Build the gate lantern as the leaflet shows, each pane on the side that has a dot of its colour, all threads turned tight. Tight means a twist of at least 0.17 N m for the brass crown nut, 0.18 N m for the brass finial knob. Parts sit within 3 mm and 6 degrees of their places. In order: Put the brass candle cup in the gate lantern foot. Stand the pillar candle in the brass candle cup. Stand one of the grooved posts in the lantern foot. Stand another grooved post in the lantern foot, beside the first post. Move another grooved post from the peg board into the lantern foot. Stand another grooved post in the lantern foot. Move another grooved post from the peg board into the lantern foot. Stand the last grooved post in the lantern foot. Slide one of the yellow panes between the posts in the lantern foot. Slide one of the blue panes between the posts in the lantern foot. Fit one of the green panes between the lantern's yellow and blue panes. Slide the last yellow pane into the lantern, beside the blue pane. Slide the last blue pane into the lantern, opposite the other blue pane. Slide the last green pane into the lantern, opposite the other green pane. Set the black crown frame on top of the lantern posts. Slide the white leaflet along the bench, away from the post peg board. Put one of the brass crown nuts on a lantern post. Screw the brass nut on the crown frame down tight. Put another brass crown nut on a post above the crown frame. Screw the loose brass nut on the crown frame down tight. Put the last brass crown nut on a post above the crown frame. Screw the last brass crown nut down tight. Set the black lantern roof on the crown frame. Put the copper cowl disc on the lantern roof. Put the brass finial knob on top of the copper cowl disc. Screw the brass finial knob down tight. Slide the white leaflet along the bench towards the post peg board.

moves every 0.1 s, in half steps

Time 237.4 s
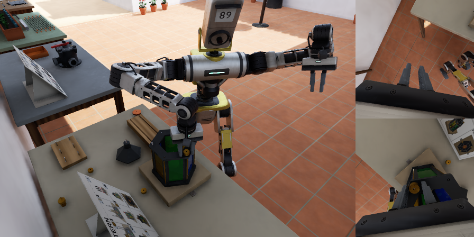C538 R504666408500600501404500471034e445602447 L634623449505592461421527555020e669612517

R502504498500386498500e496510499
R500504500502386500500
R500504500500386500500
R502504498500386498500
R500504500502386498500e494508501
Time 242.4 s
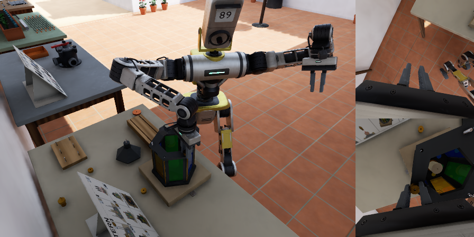C538 R504666407500600500450500587023e446597448 L634623449505592461421527555020e669612518

hold
R500504502500504500514
hold
R500504502502504500500
hold
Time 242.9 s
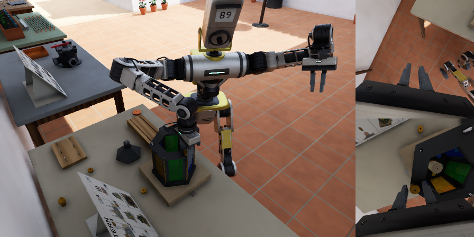C538 R504666407500600500451500587036e446597448 L634623449505592461421527555020e669612518

hold
hold
R500480502500502500510
R500456500500498500500
R501446486500486498500
R503458471500468500500
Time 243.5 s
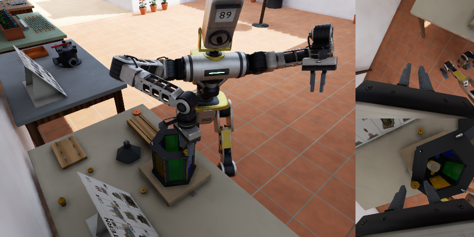C538 R504658406500600500448500585046e446595449 L634623449505592461421527555020e669612518

R503482453500446500500
R503502440500428500500
R502520435500422500500
R502532436498422500500
R502540443498430498500e532526474
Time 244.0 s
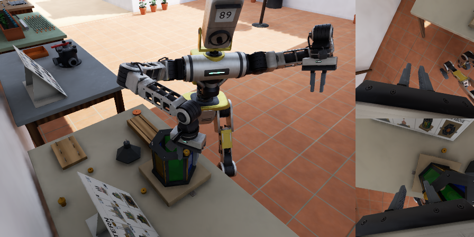C538 R505660391500600501408500539046e454600442 L634623449505592461421527555020e669612518

R503540449498438498500
R503532459498450500500
R501524471498464500500
R499512484498482500500
hold
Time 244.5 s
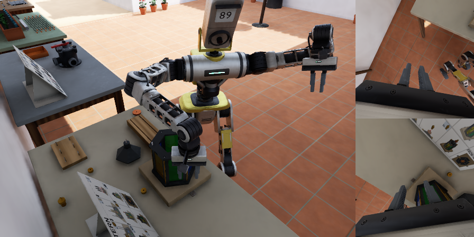C538 R505667382500600500400500500046e460605437 L634623449505592461421527555020e669612518

R502500500
R500500500500500500500
R500500500
hold
B500500499
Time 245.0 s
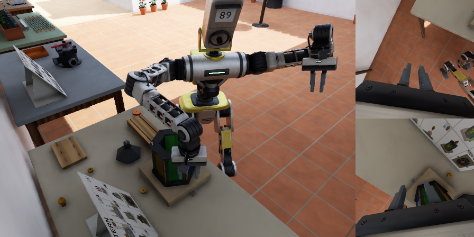C538 R505667381500600500400500499046e460605437 L634623449505592461421527555020e669612518

B500500491
B501500475
R496500501 L498500498 B501500458
B501500445
B501500437
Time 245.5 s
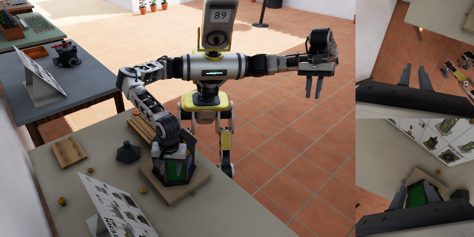C538 R486667387500600500401500513046e451605447 L623623436500592461430527566020e667612502

R498500500 B501500434
L500500498 B501500436
B501500443
B501500455
R504500499 L502500502 B501500471
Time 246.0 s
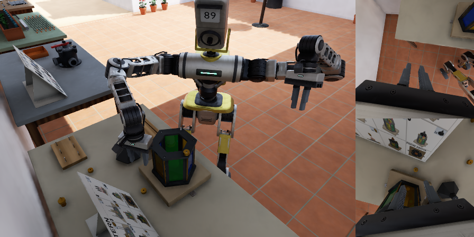C538 R458667400500600500406500533046e435605467 L603623420492592462445527579020e659612474

B500500488
R504500499 L502500502
L502500502
hold
hold
hold
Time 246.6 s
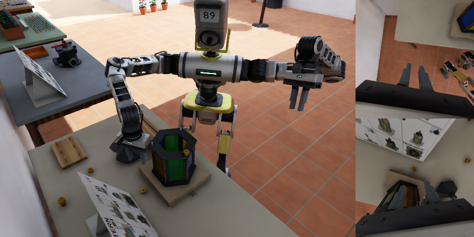C538 R458667401500600500406500534046e435605469 L602623419491592462445527579020e658612472

hold
R500518500
R502540500
R502562500
R502574500
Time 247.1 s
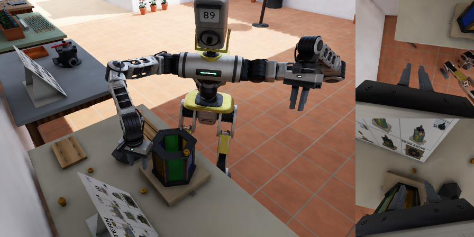C538 R458675401500600500406500534046e434609468 L602623419491592462445527579020e658612472

R502588500
R502596500
R502592498
R502578498
R502560500
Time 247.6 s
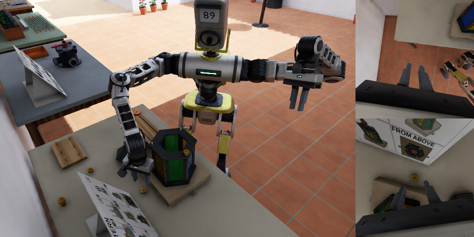C538 R458700401500600500406500534046e436620465 L602623419491592462445527579020e658612472

R502544500
R500524500
hold
hold
hold
R500514498500498500500
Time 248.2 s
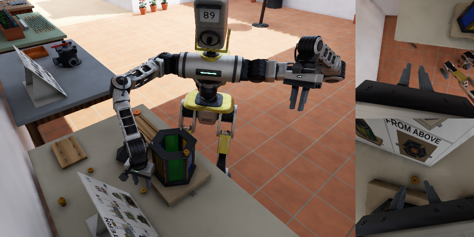C538 R459705401500600500406500534046e436624464 L602623419491592462445527579020e658612472

R500532498
R500544500
R500546500
R500540500
R500528498
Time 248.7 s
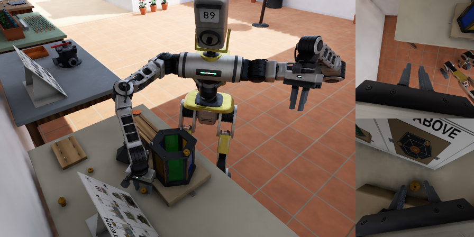C538 R459714401500600500406500533046e439630463 L602623419491592462445527579020e658612472

R500514500
R500504500
hold
hold
R500500500500500500460
R500500500500500500460
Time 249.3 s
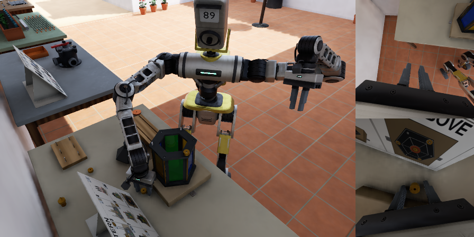C538 R459717401500600500406500533032e439631463 L602623419491592462445527579020e658612472

R500500500500500500468
hold
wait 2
R500476500
R500450500500498500500e489464506 Le500500500
R502422502500494500500e486450511
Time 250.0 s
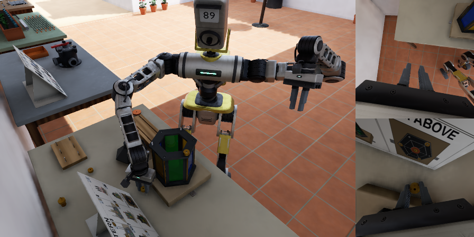C538 R459712400500600500406500533024e438627463 L602623419491592462445527579020e658612472

R505406507500488500500e482446513
R508392509500478500500e481440520
R510388512500472500500
R515388516502466500500
R515392517502460500500
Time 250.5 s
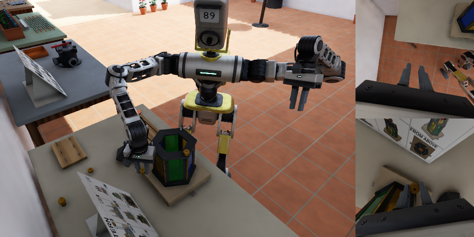C538 R461683403500600499401500512024e433612468 L602623419491592462445527579020e658612472

R515396517502456500500
R518402519500452500500
R523422524500444500500
R527442527502434500500
R528462529502428500500e498480511
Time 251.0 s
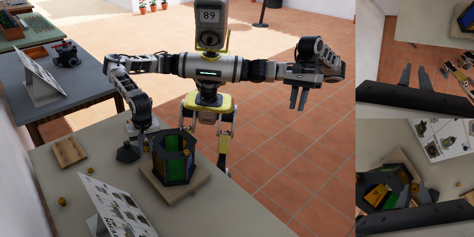C538 R467660409500600500407500463024e432603473 L602623419491592462445527579020e658612472

R530476531500424500500
R531484533500424500500
R531486533500424500500
R528488531500422500500
R530488531500422500500
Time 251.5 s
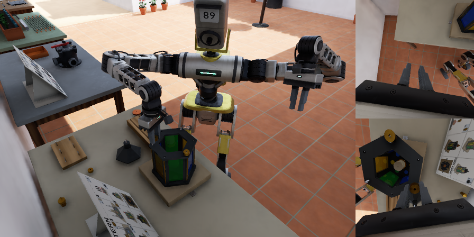C538 R475655418500600499455499411024e430601475 L602623419491592462445527579020e658612472

R531488533502422500500
R531488533502422500500e500494502
R530488531500422500500
R530488531500422500500
R531488533500424500500
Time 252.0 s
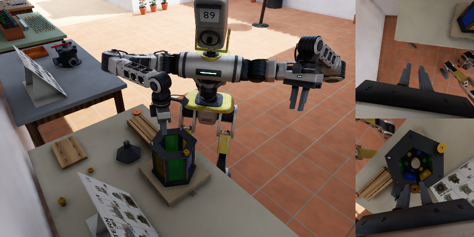C538 R483652427500600499526499403024e430601476 L602623419491592462445527579020e658612472

R531488533500424500500
R531488533500422500500
R530488531502422500500e509494494
R530486531502422500500
R531486533500422500500
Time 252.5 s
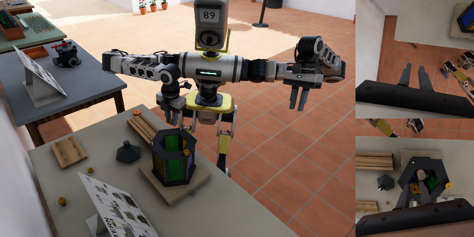C538 R491648435500600500584500445024e431600475 L602623419491592462445527579020e658612472

R531488533500422500500
R530490531500424500500
R527502527500432500500
R523516524500444500500e506506491
R513530514500466500500
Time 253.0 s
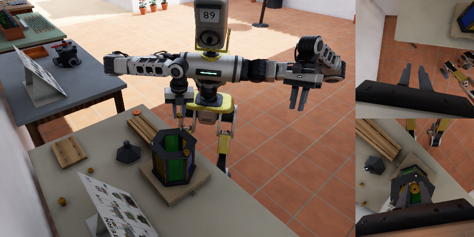C538 R499648443500600499600500508024e433602472 L602623419491592462445527579020e658612472

R505540505500486500500
R500530502
hold
hold
hold
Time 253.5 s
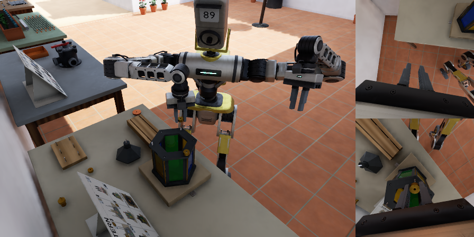C538 R499654444500600499599500514024e432604472 L602623419491592462445527579020e658612472

R500514498
R502528498502500502500
R502532498
R502526498
R500522500
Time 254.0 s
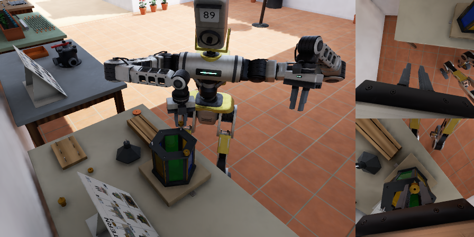C538 R499660444500600501599500514024e433607470 L602623419491592462445527579020e658612472

R500516500500502500500
R500514500
R500510500
R500506500
hold
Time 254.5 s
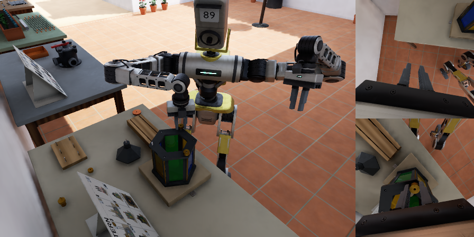C538 R499663444500600501599500513024e432609470 L602623419491592462445527579020e658612472

hold
hold
R500504500
R500510500
hold
R500504500
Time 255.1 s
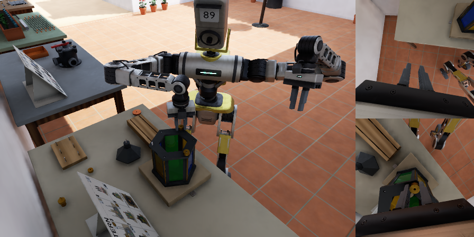C538 R499664444500600500599500513024e432610470 L602623420491592462445527579020e658612472

R500502500
hold
R500502500500506500500
R500502500500544500500e502492502
R500502500500586500500
R500502500500608500500
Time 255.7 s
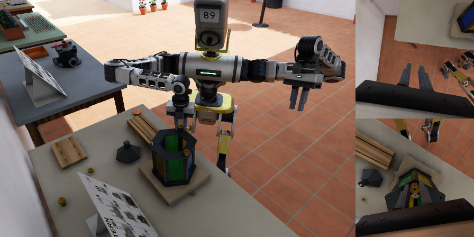C538 R499664444500600500596500471024e432608470 L602623419491592462445527579020e658612472

R500502500500612500500e503482504
R500502500500610502500
R500502500500610502500
R500502500500610500500
R500502500500610500500e505484503
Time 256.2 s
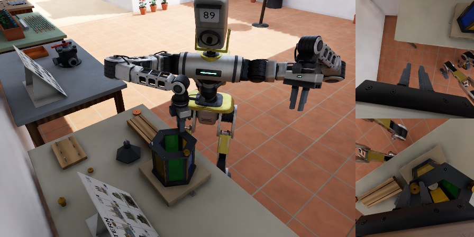C538 R499664444500600500535500406024e433605471 L602623419491592462445527579020e658612472

R500502500500610502500
R500502500500610502500
R500502500500610500500e505480505
R500502500500610500500
R500502500500610502500
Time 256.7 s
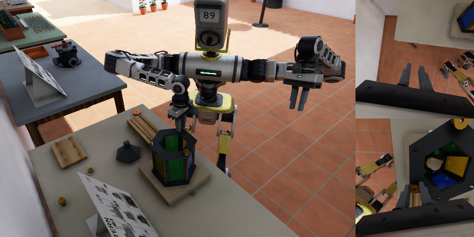C538 R499664444500600500438500422024e434599472 L602623420491592462445527579020e658612472

R500502500500610502500
R500502500500610500500e505476507
R500502500498610500500
R500502500500610502500
R500502500500610502500
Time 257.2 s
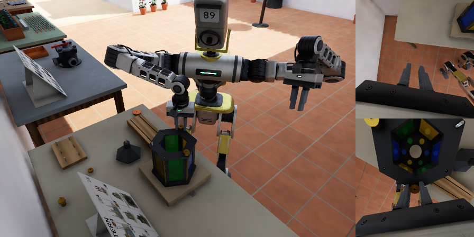C538 R499664444500600500401500512024e436594474 L602623419491592462445527579020e658612472

R500502500500610502500
R500502500500610502500e513472506
R500502500500610502500
R500502500500610502500
R500502500500610500500
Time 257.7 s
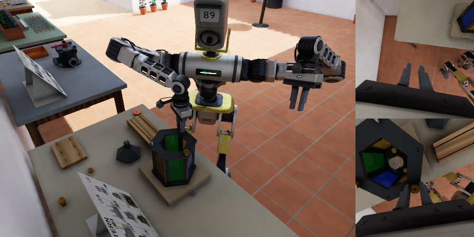C538 R499665444500600500459500591024e438588475 L602623420491592462445527579020e658612472

R500502500500602500500
R500502500500564502500
R500502500500524500500
hold
hold
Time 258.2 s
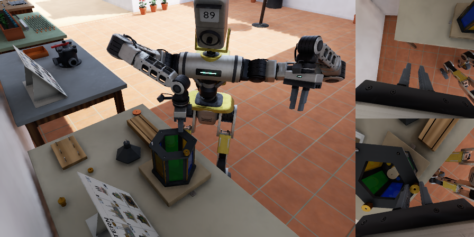C538 R499665444500600500507500600024e440585476 L602623419491592462445527579020e658612472

R500502500500498500511
hold
hold
hold
R500500500500492500500
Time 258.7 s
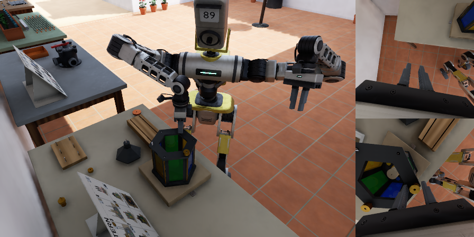C538 R499665444500600500507500600035e440585476 L602623419491592462445527579020e658612472

R500500500500454500500e498506498
R500500500500410500500
R500498500500390500500
R500500500500388500500
R500500498500386500500
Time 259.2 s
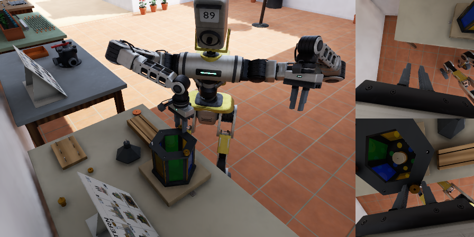C538 R499665444500600500429500570035e438590475 L602623419491592462445527579020e658612472

R500500500502386500500e491522494
R500500500500386500500
R500500500500386500500
R500500500500388500500
R500502500500388500500e493518495
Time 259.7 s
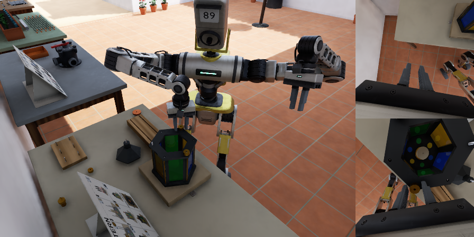C538 R499665444499600500402499482035e435596473 L602623419491592462445527579020e658612472

R500502500502386500500
R500500500502386500500
R500500500502386498500
R500500500500386498500e494514499
R500500500500386500500
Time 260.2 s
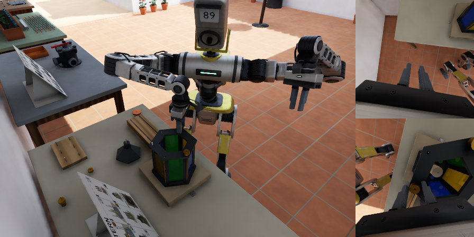C538 R499665444500600500478500403035e433601472 L602623419491592462445527579020e658612472

R500500500500388500500
R500500500500388500500
R500500500500386500500e497514496
R500500500500386500500
R500500500502386500500
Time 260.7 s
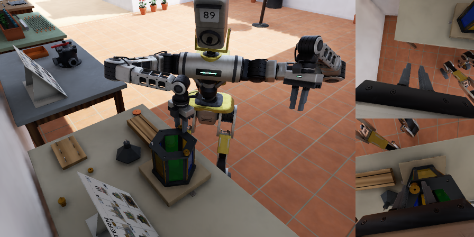C538 R499665444500600500566500425035e433606471 L602623419491592462445527579020e658612472

R500500500502386500500e499514496
R500502500500386500500
R500500500500386500500
R500500500502388500500e498510498
R500500498500388500500
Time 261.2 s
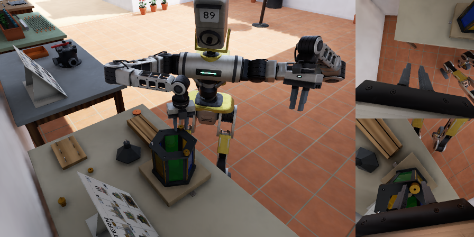C538 R499665444500600500598500521035e432610470 L602623419491592462445527579020e658612472

R500500500500394500500
R500500500500432500500
hold
hold
hold
R500500500500500500466
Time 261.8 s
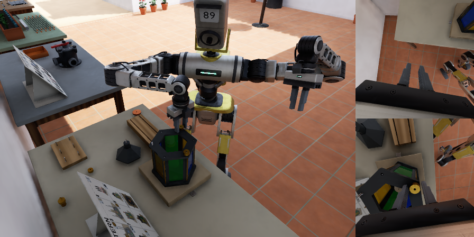C538 R499665444500600500575500566035e432612469 L602623419491592462445527579020e658612472

hold
hold
hold
R500500500500526500500
R500500500500570500500
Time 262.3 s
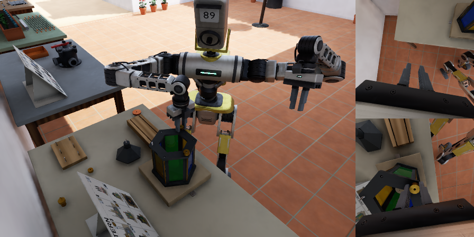C538 R500665444500600500584500554024e432612469 L602623419491592462445527579020e658612472

R500500500500602500500e501482504
R500500500500612500500
R500500500500614500500
R500500500500614500500
R500500500500614500500e503484504
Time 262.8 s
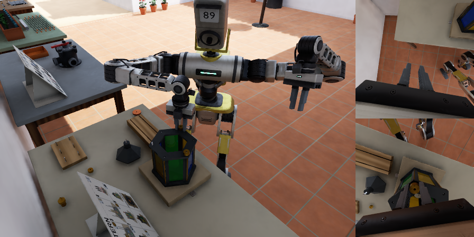C538 R499665444500600500589500455024e432608470 L602623419491592462445527579020e658612472

R500500500500614500500
R500500500500614500500
R500500500500614502500e503480504
R500500500500614502500
R500500500500614500500
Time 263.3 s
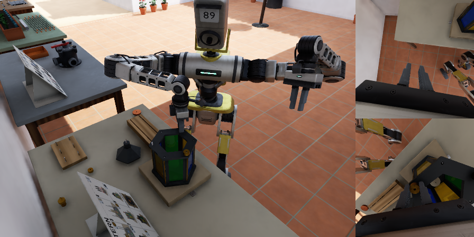C538 R499665444500600500515500401024e433603471 L602623419491592462445527579020e658612472

R500500500500612500500
R500500500500612502500e507478503
R500500500500614502500
R500500500500614500500
R500500500498614500500
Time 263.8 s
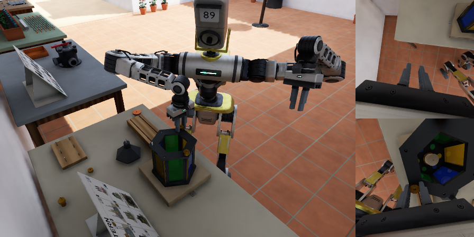C538 R499665444500600501422501438023e434599472 L602623419491592462445527579020e658612472

R500500500498614502500e507474507
R500500500500614502500
R500500500500614502500
R500500498500614502500
R500500500500614502500e513472506
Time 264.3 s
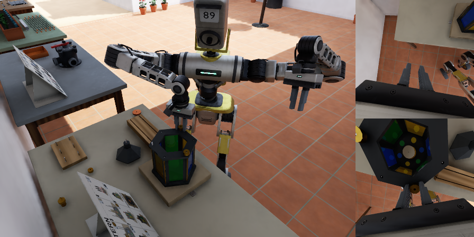C538 R500665444500600500412500548023e436594474 L602623420491592462445527579020e658612472

R500500500500614502500
R500500500500614502500
R500500500500614502500
R500500500500614502500e516468509
R500500500500588500500
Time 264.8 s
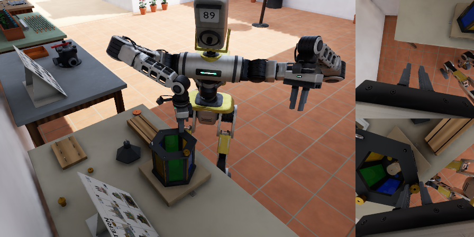C538 R500665444500600500497500600023e439586476 L602623419491592462445527579020e658612472

R500500500500542500500
hold
R500500500500502500500
hold
hold
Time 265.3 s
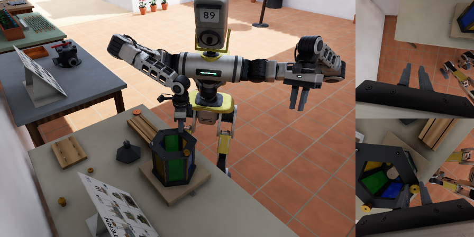C538 R500665444500600500508500600023e440585476 L602623419491592462445527579020e658612472

R500500500500500500511
hold
hold
hold
R500500500500474500500
R500500500500428500500
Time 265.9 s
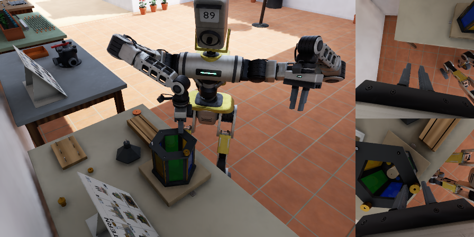C538 R500665444500600500500500600034e440585476 L602623419491592462445527579020e658612472

R500500500500398500500
R500500500500388500500
R500500500500386500500
R498500500500386500500e489520496
R498502498500388500500
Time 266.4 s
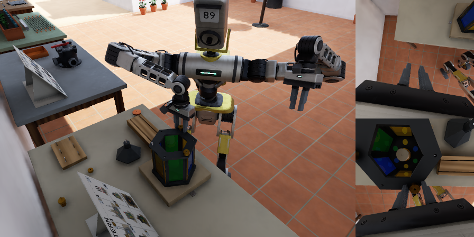C538 R499665444500600500415500553034e436592474 L602623419491592462445527579020e658612472

R500500500500388500500
R500500500500386500500
R500500500500386500500e495518495
R500500500502386500500
R500500500502386500500
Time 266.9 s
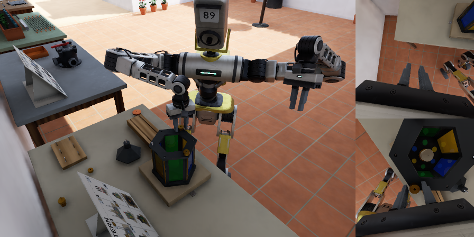C538 R499665444500600500412500453034e435598472 L602623419491592462445527579020e658612472

R500502500500386500500
R500500500500386498500e495516497
R500500500500388498500
R500500500500388500500
R500500500500386500500
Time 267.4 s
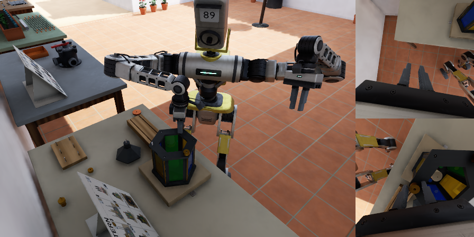C538 R499665444500600500498500400034e433603471 L602623419491592462445527579020e658612472

R500500500500386500500e501514496
R500500500500386500500
R502500500502386500500
R500500500502386500500e499512496
R500502500500386500500
